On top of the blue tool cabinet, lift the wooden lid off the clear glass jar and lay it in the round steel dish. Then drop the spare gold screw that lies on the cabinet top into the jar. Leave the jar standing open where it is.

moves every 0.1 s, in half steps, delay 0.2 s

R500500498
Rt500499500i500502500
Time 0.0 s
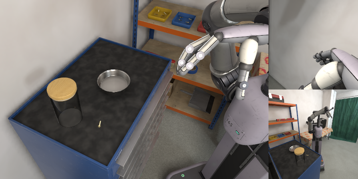C546 R531558310463576446407475529081t513490603i518589604m503590605r489590602e560571391

Rt500493497i500508496m500505498r500502499
Rt499486493i500515491m500512493r500508496
Rt500483489i500518489m500517489r500515490
Rt499486490i500516488r500516489
Rt500492493i500509492m500510492
Rt501496495i500505494r500508494
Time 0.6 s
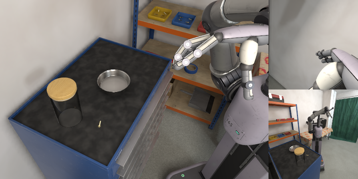C546 R531558310463576446407475529081t512475596i518602598m503603597r489600596e560571391

Rt501498497m500503497
hold
R489504510500502498500
R473514528501504496500
R449526550501506494500
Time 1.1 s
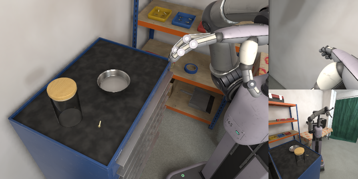C546 R531558310463576446407475529081t513469589i518610590m503610591r489611588e560571391

R430536568502508492500
R415544581502510490500
R409548587502512490500
R406550591502514490500
R406550591502514490500
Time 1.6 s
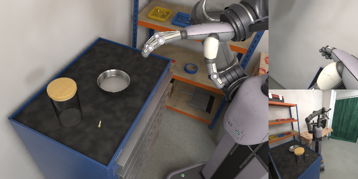C546 R518564322464578449408480533081t513469589i518610590m503610591r489611588e554574400

R406550591503514488500
R406550591501512488500
R406550591501512488500
R406550591503512488500
R406548591503514488500
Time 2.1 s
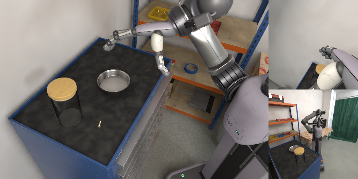C546 R498575341466581453410486541081t513469589i518610590m503610591r489611588e547582414

R407548589502514490500
R407548589502514490500
R406550591502514490500e479542530
R406550591502512490500
R406552591503512488500
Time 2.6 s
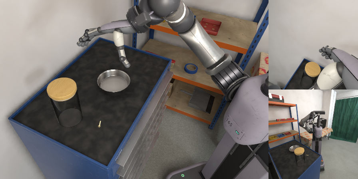C546 R479585360468585457413493549081t513469589i518610590m503610591r489611588e542590424

R407552587502512490500
R409554581502514490500
R415556572502512490500
R422560562502512490500
R432562545502510492500
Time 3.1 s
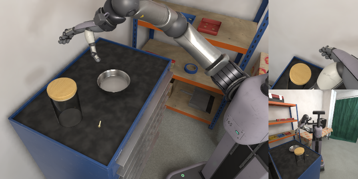C546 R459596378472588461418499557081t513469589i518610590m503610591r489611588e538597427

R444562530501510494500
R458556513501508496500
R471550499501506496500
R483538494
hold
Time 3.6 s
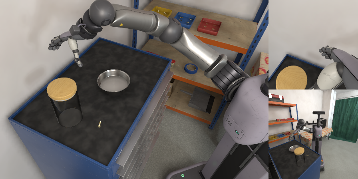C546 R446609386474589464422503562081t513469589i518610590m503610591r489611588e534602424

R499508496
hold
hold
hold
hold
hold
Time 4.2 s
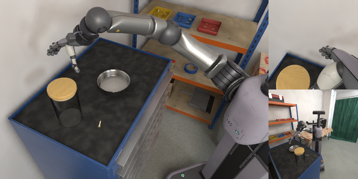C546 R444613385475590464422503563081t513469589i518610590m503610591r489611588e533603423

R505494497
hold
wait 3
R500526492
R495554486
R490580481
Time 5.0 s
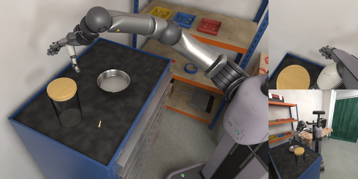C546 R444613385475590464422503563081t513469589i518610590m503610591r489611588e533603423

R487586478
R489584479
R489574479
R490558481
R494546484
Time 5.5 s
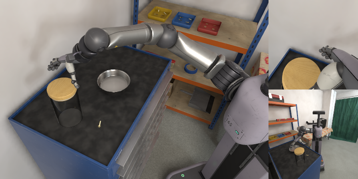C546 R442628381475590464422503563081t513469589i518610590m503610591r489611588e532608425

R496526489
hold
hold
R502498499t500503503i500495504m500496503r500495504
Rt500504504i500494505m500495504r500494504
